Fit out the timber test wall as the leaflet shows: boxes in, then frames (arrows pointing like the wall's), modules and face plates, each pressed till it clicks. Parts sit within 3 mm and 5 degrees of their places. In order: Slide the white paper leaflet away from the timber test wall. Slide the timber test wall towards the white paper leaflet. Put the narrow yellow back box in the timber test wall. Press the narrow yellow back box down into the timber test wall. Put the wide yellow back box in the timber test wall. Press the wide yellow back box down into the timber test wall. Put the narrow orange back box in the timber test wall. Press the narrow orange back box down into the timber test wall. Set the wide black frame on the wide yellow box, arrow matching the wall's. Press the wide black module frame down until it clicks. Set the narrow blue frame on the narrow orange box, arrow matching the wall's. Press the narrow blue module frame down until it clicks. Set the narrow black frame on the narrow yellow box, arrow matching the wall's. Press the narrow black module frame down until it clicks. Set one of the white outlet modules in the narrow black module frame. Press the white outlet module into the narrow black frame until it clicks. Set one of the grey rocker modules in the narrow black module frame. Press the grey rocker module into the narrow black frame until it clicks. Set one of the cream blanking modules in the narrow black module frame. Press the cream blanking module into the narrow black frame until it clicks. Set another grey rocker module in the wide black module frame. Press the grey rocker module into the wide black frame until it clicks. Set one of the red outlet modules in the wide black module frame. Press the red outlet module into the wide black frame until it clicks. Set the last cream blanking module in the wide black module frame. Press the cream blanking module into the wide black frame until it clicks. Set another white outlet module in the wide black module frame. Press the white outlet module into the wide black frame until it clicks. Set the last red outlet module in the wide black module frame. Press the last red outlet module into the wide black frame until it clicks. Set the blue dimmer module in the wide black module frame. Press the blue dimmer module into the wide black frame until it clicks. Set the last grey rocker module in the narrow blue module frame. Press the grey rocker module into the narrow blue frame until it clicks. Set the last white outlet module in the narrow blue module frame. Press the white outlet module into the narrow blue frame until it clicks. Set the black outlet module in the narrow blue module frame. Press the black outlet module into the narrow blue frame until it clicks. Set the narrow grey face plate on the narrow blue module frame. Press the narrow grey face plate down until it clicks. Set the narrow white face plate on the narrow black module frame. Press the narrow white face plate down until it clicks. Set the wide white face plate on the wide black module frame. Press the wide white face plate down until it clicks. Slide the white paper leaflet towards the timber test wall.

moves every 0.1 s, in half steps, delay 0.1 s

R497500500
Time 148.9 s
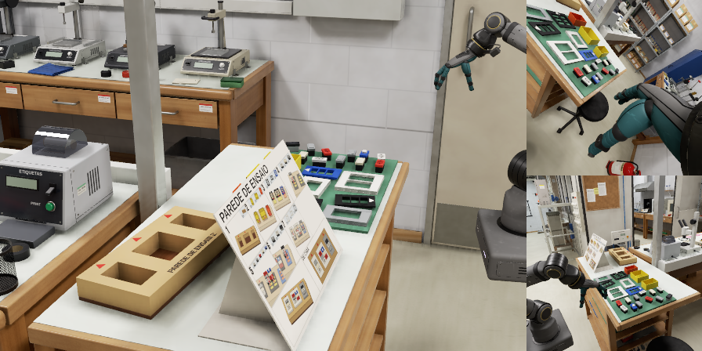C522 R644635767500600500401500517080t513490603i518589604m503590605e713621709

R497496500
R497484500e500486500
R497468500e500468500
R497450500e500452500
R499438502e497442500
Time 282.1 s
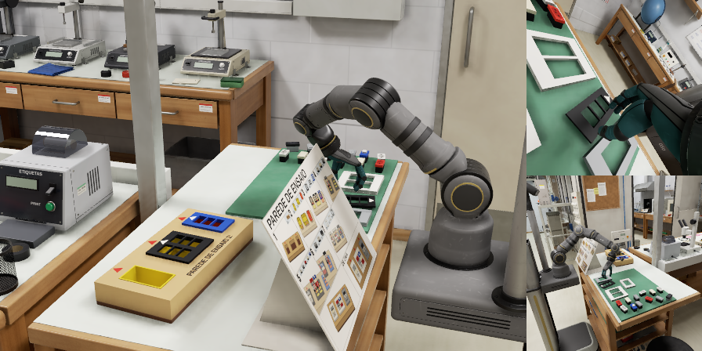C522 R557680679500600500600500495035t513515605i518564605m503564605e557603611

R520520511500510500500
R511512506
R505506504
hold
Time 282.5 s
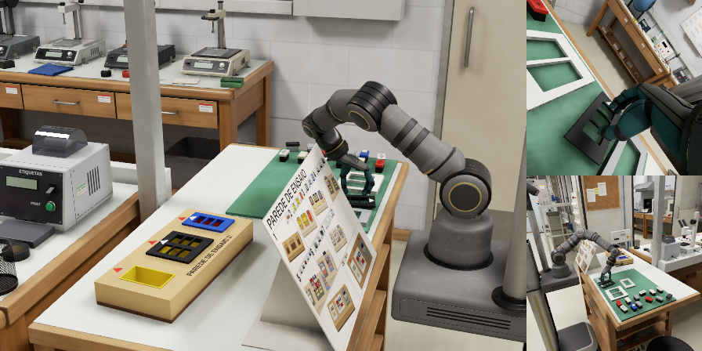C522 R560683681500600500599500489035t513515605i518564605m503564605e557604613

hold
hold
R498506499
R498514499
R498524499501500498500
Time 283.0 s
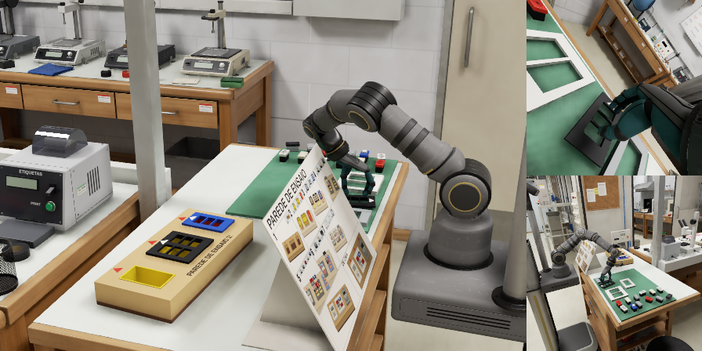C522 R560684681500600500599500489035t513515605i518564605m503564605e556605613

R500528500
R500526500
R500520500t500503500i500498500m500497500
R500512500t500506500i500496500m500495500
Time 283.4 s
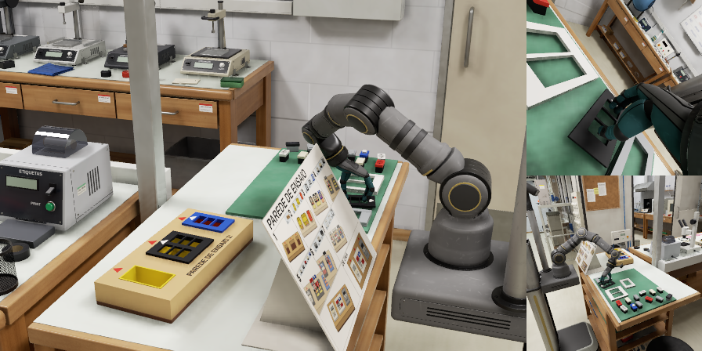C522 R560688681500600500599500489035t513516605i518564605m503564605e555607614

R499508502i500496500m500495500
Rt500505500i500496500m500495500
Rt500500499i500496500m500495500
Rt500499500i500496500m500499500
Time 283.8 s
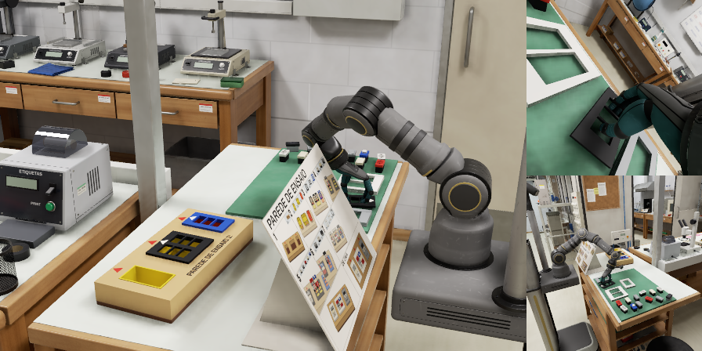C522 R560689681500600500599500489026t513521605i518559605m503559605e555607614

Rt500503499i500499500
Rt500508499i500498499m500498499
Rt501511498i500495499m500497499
Rt501511498i500494499m500496499
R502500501i500493499m500495499
R502492501
R500482500
R500460500
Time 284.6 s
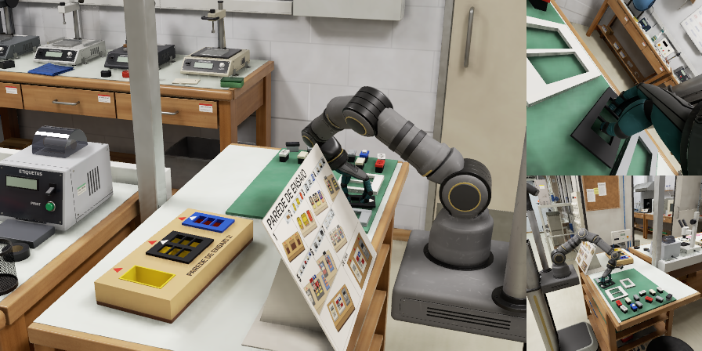C522 R560689681500600500599500489023t513522605i518557605m503557606e555607614

R500440500
R500422500
R500416500
R500422500
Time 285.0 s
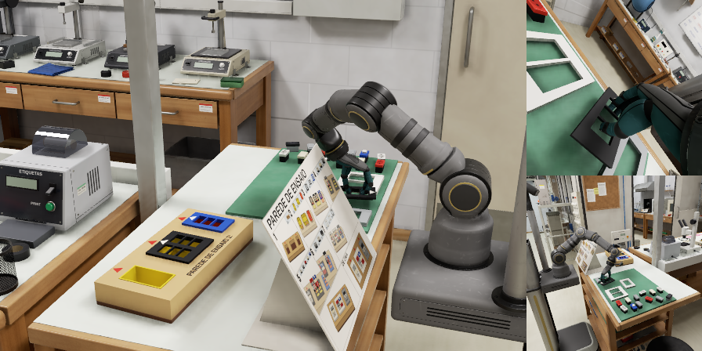C522 R560681681500600501599500489023t513522605i518557605m503557606e557604612

R500440500
R500462500
hold
hold
